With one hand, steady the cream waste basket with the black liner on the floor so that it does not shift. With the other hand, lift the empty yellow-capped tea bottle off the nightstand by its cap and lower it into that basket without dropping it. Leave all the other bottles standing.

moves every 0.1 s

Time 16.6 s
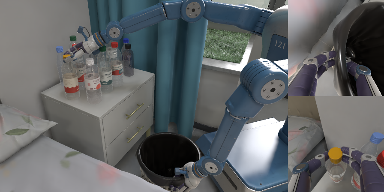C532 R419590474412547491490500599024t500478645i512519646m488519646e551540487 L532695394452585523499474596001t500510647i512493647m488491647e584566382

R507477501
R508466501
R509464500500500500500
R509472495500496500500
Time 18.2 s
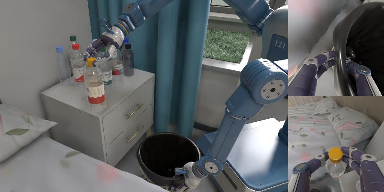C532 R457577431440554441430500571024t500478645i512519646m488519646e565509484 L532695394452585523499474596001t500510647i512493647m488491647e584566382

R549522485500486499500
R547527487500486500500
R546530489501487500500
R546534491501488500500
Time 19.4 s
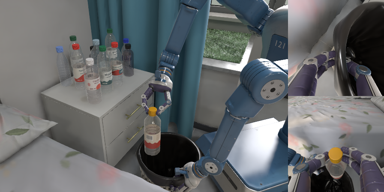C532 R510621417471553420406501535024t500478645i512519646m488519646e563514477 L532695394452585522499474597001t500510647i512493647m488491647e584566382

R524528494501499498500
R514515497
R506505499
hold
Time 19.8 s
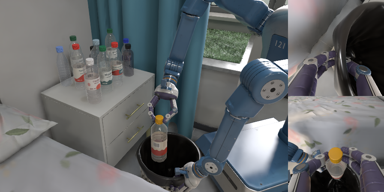C532 R515627416472554421406502534024t500478645i512519646m488519646e561519472 L532695394452585522499474597001t500510647i512493647m488491647e584566382

hold
hold
hold
R506508498503503499500
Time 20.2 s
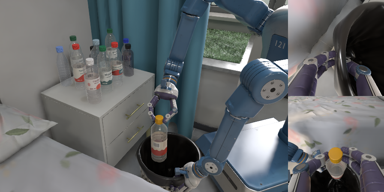C532 R515628416472555421406502535024t500478645i512519646m488519646e561519472 L532695394452585522499474597001t500510647i512493647m488491647e584566382

R510517497507506498500
R509519496510507497500
R507519497511508497500
R505530499
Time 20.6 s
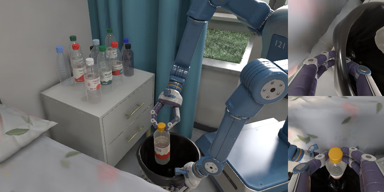C532 R518637415467566433410500545024t500478645i512519646m488519646e565520461 L532695394452585523499474596001t500510647i512493647m488491647e584566382

R504543501502502500500
R502549502
R502549502
R502548501
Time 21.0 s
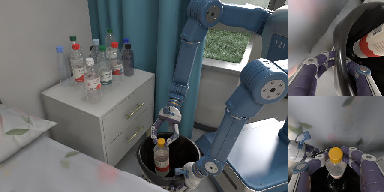C532 R518659415466567433411500545024t500478645i512519646m488519646e559537460 L532695394452585522499474597001t500510647i512493647m488491647e584566382

R502548501
R502549501
R502548501
R502544500
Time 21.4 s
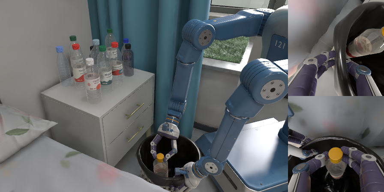C532 R518680415466566433411500545024t500478645i512519646m488519646e556558461 L532695394452585522499474597001t500510647i512493647m488491647e584566382

R502540500
R502537501
R501534501
R501529501
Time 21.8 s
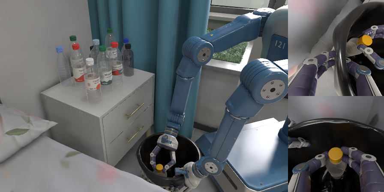C532 R518696415466566433411500545024t500478645i512519646m488519646e557576463 L532695394452585522499474597001t500510647i512493647m488491647e584566382

R503527500
R503522500
R503518500
R502509501500500500500
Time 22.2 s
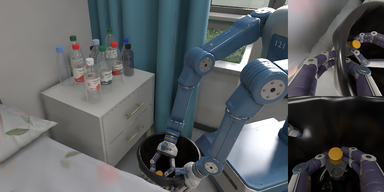C532 R518706415466566433411500545024t500478645i512519646m488519646e561588465 L532695394452585522499474597001t500510647i512493647m488491647e584566382

hold
hold
hold
hold
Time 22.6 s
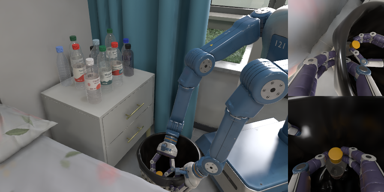C532 R518706415466567433411500545024t500478645i512519646m488519646e561589465 L532695394452585522499474596001t500510647i512493647m488491647e584566382

hold
R502498499
hold
hold
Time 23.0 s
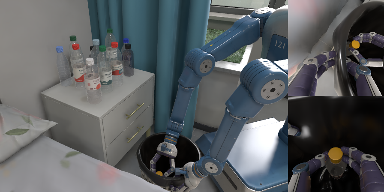C532 R518706415466567434411500545024t500478645i512519646m488519646e561589465 L532695394452585522499474596001t500510647i512493647m488491647e584566382

R502497500
hold
hold
R502499500
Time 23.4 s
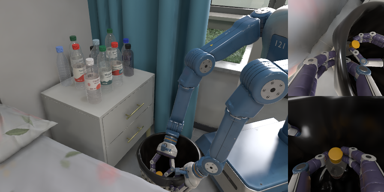C532 R518706415466567433411500545024t500478645i512519646m488519646e561589465 L532695394452585522499474596001t500510647i512493647m488491647e584566382

R502501500
R503502500
R503503501
R503503501
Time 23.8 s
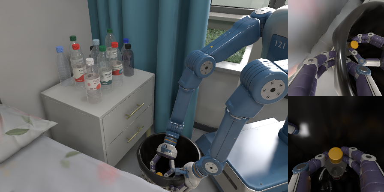C532 R518708415466567433411500545024t500478645i512519646m488519646e562591465 L532695394452585522499474596001t500510647i512493647m488491647e584566382

R503503501
R502502500
R503497500
hold
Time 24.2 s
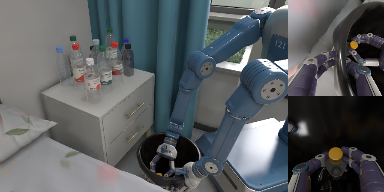C532 R518709415466567434411500545024t500478645i512519646m488519646e563592465 L532695394452585522499474596001t500510647i512493647m488491647e584566382

hold
hold
hold
hold
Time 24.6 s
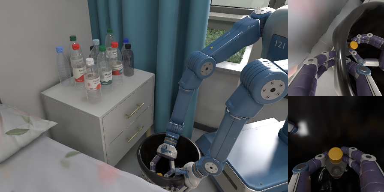C532 R518709415466567434411500545024t500478645i512519646m488519646e563592465 L532695394452585522499474596001t500510647i512493647m488491647e584566382

Rt500515494i500489496m500489496
Rt500507498i500495499m500495499
Rt500499500i500501500m500501500
Rt500497500i500503500m500502500
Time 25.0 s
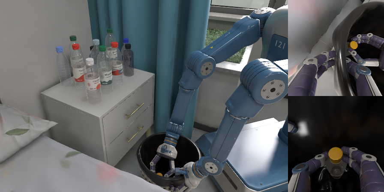C532 R518709415466567433411500545027t500477645i512520647m488521647e563592465 L532695394452585522499474596001t500510647i512493647m488491647e584566382

R502498500t500496500i500504500m500504500
Rt500489500i500512500m500512500
Rt500491500m500511500
Rt500495500i500508500m500507500
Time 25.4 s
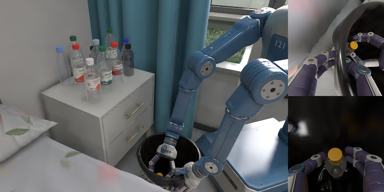C532 R518709415466567433411500545046t500467645i512530647m488531647e563592465 L532695394452585522499474596001t500510647i512493647m488491647e584566382

Rt500499500
hold
hold
R502490500
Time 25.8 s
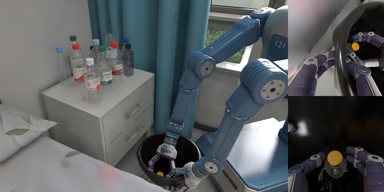C532 R518709415466567434411500545048t500467645i512532647m488532647e563592465 L532695394452585522499474596001t500510647i512493647m488491647e584566382

R502479500
R502466501500500500500
R503457502
R503452503
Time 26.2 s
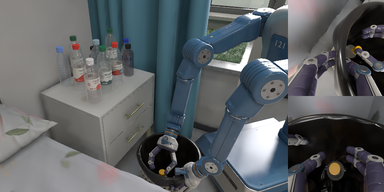C532 R518697416466567434411499546048t500467645i512532647m488532647e558578463 L532695394452585523499474596001t500510647i512493647m488491647e584566382

R504450505
R505450507
R506449508
R506449509
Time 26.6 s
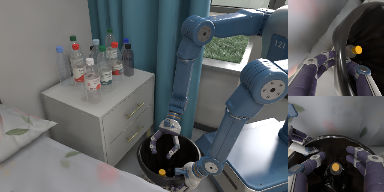C532 R520673419466567434411499546048t500467645i512532647m488532647e555555462 L532695394452585523499474596001t500510647i512493647m488491647e584566382

R506451510
R506456509
R505465507
R503479504
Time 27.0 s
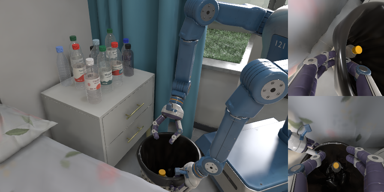C532 R522656423466567434411499545048t500467645i512532647m488532647e556537465 L532695394452585523499474596001t500510647i512493647m488492647e584566381

R502491501
hold
hold
hold
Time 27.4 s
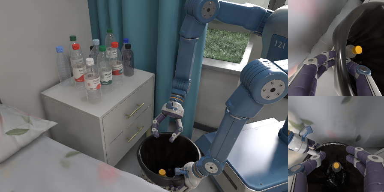C532 R522655423466567434411500545048t500467645i512532647m488532647e557535466 L532695394452585523499474596001t500510647i512493647m488491647e584566382

hold
hold
R502499501
hold
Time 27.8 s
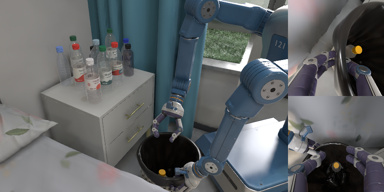C532 R522655423466567434411500545048t500467645i512532647m488532647e557535466 L532695394452585523499474596001t500510647i512493647m488491647e584566382

hold
hold
Lt500476485i500517490m500517491
Lt500495494i500500496m500501497
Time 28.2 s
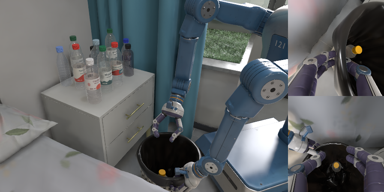C532 R522655423466567434411500545048t500467645i512532647m488532647e557535466 L532695394452585522499474596002t500511646i512493647m488491647e584566382

Lt500514498i500483499m500485499
L502498501t500519499i500481500m500480500
Lt500520501i500480501m500481501
Lt500510501i500490501m500490501
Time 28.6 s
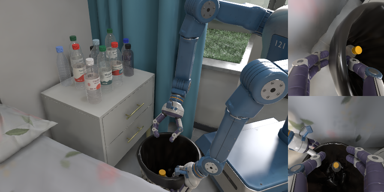C532 R522655423466567434411500545048t500467645i512532647m488532647e557535466 L532695394452585523499474596038t500529645i512474646m488473646e584566381

Lt500503500m500497500
hold
L503492501t500499500
L505484500
